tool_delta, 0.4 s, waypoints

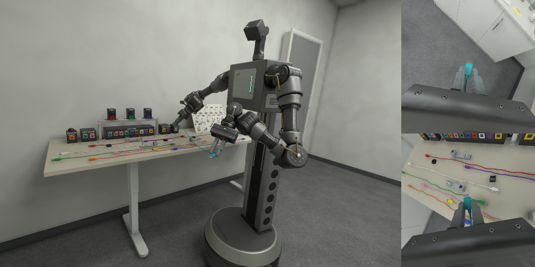R -161 258 1327, -65 75 9, 33 17 93, 16. L 76 258 750, -40 75 -52, -89 -17 43, 16. Base. Camera 429, 1 23 97, 100 -6 0

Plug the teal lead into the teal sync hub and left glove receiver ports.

R501501500500500500484 L500501500500500500484 B495500559
